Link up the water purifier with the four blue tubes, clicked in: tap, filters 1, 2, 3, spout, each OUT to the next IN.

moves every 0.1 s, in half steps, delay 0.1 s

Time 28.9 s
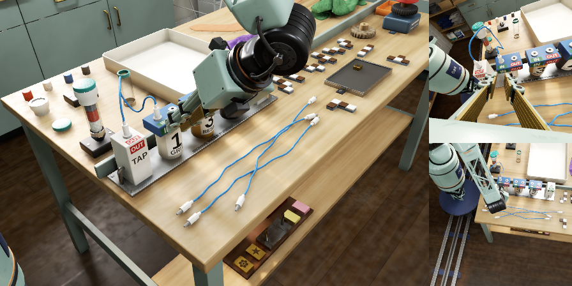C537 R477617431443573536578535552023e457462393

R510506465453534479500
R508510463455536479500
R504510464459538478500
R504514464461540478500
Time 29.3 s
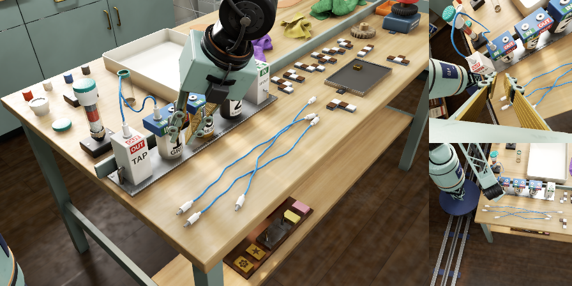C537 R479619423462590522592535517023e443450395

R502516462465544476500
R500522464469546476500
R498524466473546476500
R498528468479548475500
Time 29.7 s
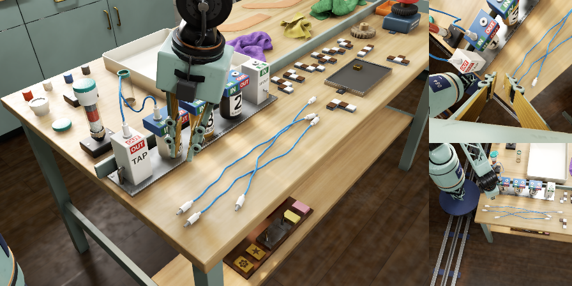C537 R479623415482598510595519477023e431442396

R496530468483550475500
R496536468487548479500
R498540472491540484500
R501544474496526494500
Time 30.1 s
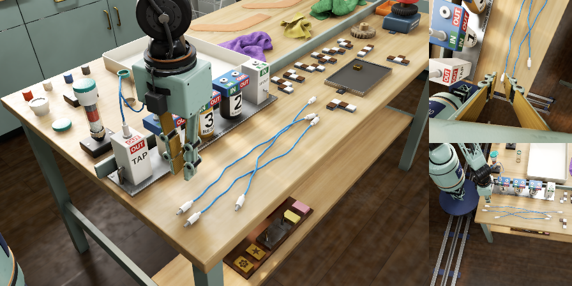C537 R479630408500600502582501443023e427440397

R501544478496512502500
R501532484
R500514494
R500504498498500500500
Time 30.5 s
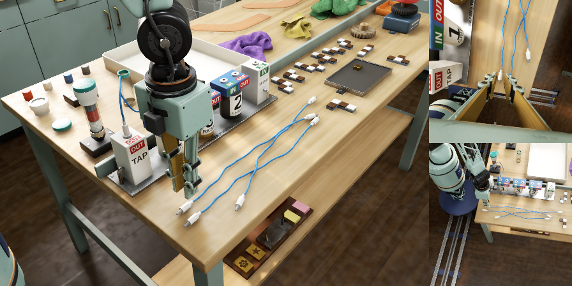C537 R479638404500600501577500436023e434444396

hold
R500500500
hold
R500500500
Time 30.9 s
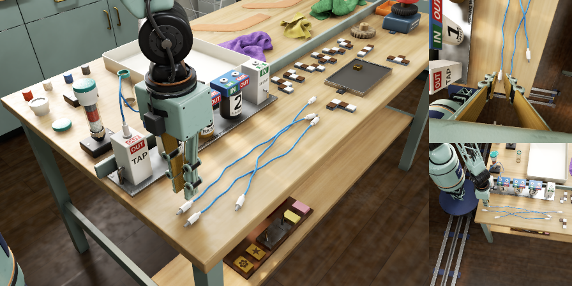C537 R479638404500600500576500436023e435445397

R500508500
R500518500
R502534500
R500546498
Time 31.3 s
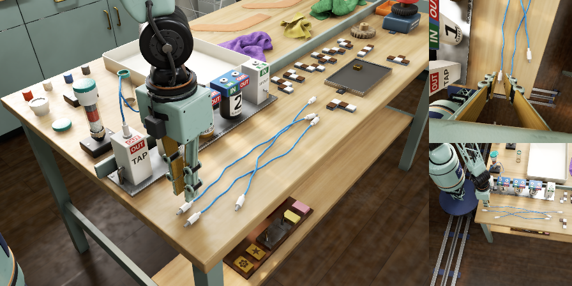C537 R479641404500600500576500436023e437446397

R500546498
R500534500
R500520500
R500510500
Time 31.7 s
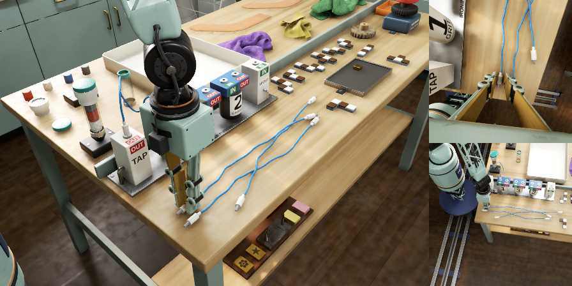C537 R479650404500600500576500436023e445452398

hold
R500502500
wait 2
R500502500500500500477
hold
